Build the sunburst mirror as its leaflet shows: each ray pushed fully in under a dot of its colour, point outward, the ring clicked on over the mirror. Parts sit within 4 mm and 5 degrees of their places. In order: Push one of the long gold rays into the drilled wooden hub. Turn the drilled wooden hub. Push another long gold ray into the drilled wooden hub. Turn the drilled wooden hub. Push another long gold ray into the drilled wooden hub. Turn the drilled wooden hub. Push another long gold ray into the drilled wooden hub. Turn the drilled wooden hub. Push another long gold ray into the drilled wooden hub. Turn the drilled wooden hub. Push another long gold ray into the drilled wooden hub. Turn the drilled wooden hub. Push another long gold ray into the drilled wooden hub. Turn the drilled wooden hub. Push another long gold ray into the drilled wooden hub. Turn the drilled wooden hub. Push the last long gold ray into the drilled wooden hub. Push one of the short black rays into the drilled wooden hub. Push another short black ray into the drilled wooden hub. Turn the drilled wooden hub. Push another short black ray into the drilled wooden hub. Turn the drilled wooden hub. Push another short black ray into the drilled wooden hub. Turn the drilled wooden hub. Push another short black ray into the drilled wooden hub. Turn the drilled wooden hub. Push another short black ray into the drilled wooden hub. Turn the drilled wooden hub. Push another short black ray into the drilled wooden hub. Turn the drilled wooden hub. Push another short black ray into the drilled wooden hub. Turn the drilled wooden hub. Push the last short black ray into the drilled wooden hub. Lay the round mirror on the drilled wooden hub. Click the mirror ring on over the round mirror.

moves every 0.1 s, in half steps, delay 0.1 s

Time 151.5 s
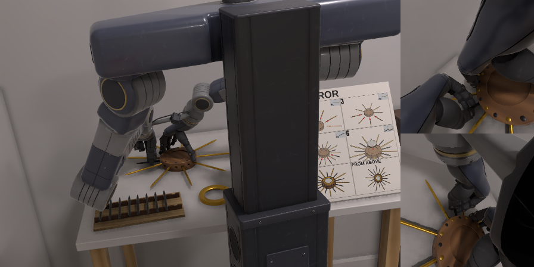C524 R466664580499600497419501559096t515482620i521612622m504611624r487606622l472599605e562587556 L445665578498600500514500401001t515461624i524446625m507445625r490457556l478458551e426630478

Lt500501500i500499500m500499500
L501498498t500502500i500497500m500497500
Lt500502500
hold
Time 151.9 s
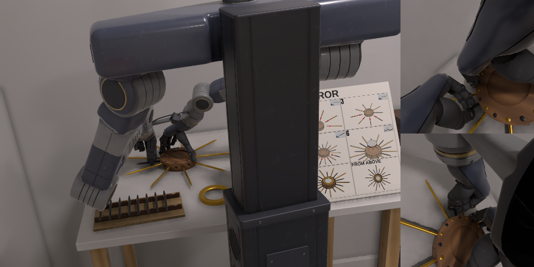C524 R466664580499600497419501558096t515482620i521612622m504611624r487606622l472599605e562587556 L445665578498600500513500401005t514463624i524444625m507443625r490457556l478458551e426630478

Li500498500r500501502l500501501
Lt501502500r500502504l500501504
L500494500l500501503
L501488498i500499500m499499500r500501506l501501505
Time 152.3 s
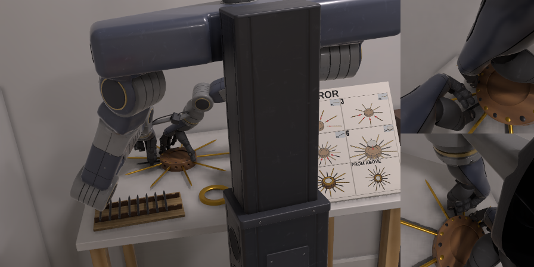C524 R466664580499600497419501559096t515482620i521612622m504611624r487606622l472599605e562587556 L445665578498600500514500401009t515465624i524441625m507441625r490459559l478459554e426630478

L492478498500504500500l500500503
L472466493500512500500r500500504l500500503
L456460489500520500500l500500502
L452460483500530500500r500500502e458476486
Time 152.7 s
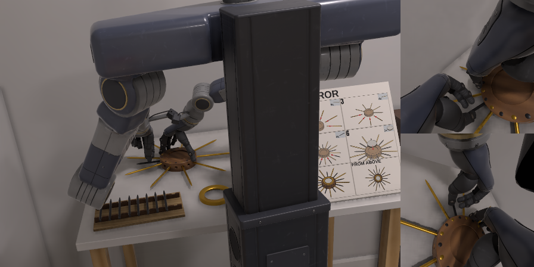C524 R466664580499600497419501558096t515482620i521612622m504611624r488606622l472599605e562587556 L440659577498600500505500400010t515466624i524441625m506440625r490459564l478460557e422628477

L462468470500536500500r500500502
L482480454500538500500l501500501
Rt499508502i500492503m500497500r500499500 L500490443498538499500
R502502497t500501500i500499500m500499500r500499500l500501500 L514496442498538499500l500501501
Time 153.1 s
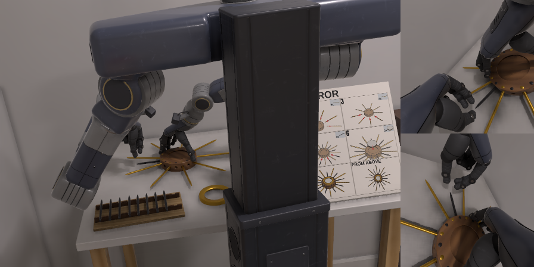C524 R466664580499600497419501558096t515482620i521612622m504611624r487606622l472599605e562587556 L435654570498600501481501402010t515466624i524441625m506440625r490459566l479460559e417626470

R503498495499502497500t500499499i500502499m500501499r500501500 L523498442498538499500l500501501
R507492492499508497500t500497498i500503498m500503498r500503499l500502499 L528500442498538499500r500501500
R508488493501518498500t500497498i500506497m500504498r500505498l500503498 L529500440498538499500e501502466
R506492497501534498500t500495497i500511493m500507495r500509495l500507496 L530498441500538500500e499500469
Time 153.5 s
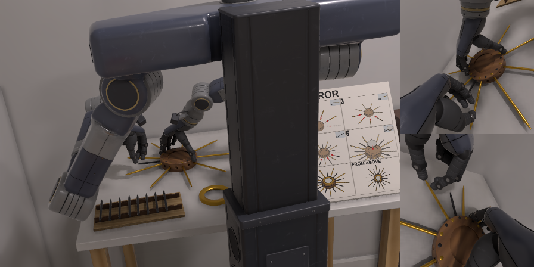C524 R467663579500600497423502564096t515479618i521613621m504613622r487609621l472601604e562587556 L440654556499600501450500413010t515466624i524441625m506440625r490460566l479461560e418628461

R503496499501544498500t500494496i500513491m500508494r500512492l500515489 L529498443500536500500
R501498498501546498500t499496497i500510492r500508494 L531500444498536499500
R499500497501546498500t500498498i500502497m500503498r500506496 L531500444498538499500
R501500498500548500500e464508494 L529500443498538499500
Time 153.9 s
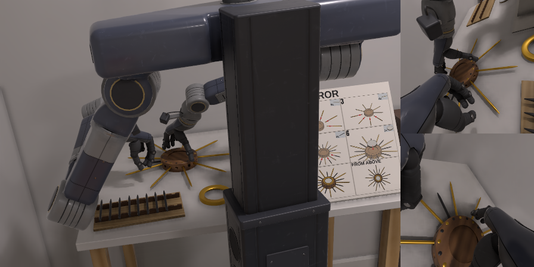C524 R467662579500600497449503586096t514473615i521623614m504621616r487619614l473614595e557590555 L446654543499600502428501431010t515466624i524441625m506440625r490460566l479461560e420629455

R503502499500542500500t501500500i500497501l499504497 L529500443498538499500
R501506498501530498500 L529500443497538501500
R502510497499518497500 L531500444497536501500
R503508499500510500500 L531500444498536499500
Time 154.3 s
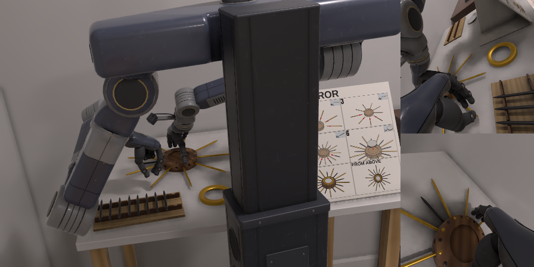C524 R467664579500600497470503596096t515474615i521620615m504621616r487621613l472617592e551592553 L452654533499600501413500451010t515466624i524441625m506440625r490460566l479461560e421628450

R501504498500504500500t500505503i500491506m500492505r500492505l500493506 L529500443498538499500e491492483
R501500498500502500500t500512507i500487508m500487508r500487508l500489509 L529502443498538499500e488490484
R503498499500502500500i500486508m500487508l500489508 L529504448498532499500
R503498499500502500500i500496502m500488505r500488504l501490507 L526508453500520500500
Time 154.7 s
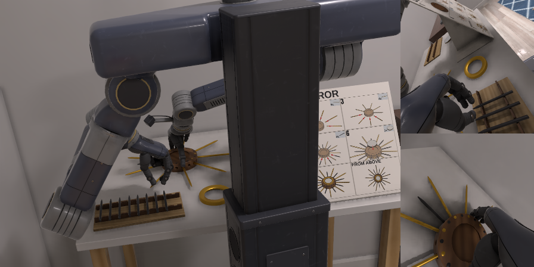C524 R467664579500600497474503597096t515480619i521613621m504611623r487610620l472608600e551592553 L459654519500600500402500479010t515466624i524441625m506440625r490460566l479461560e420627446

Rt500501500i500495502m500500499r500494502l500495503 L519510465500510500500
R502502497t501503500i500492503m500499499r500497501 L511504484
Rt500510502i500489504m500498499r500501500 L505500496
Rt500513504i500489504m500496501
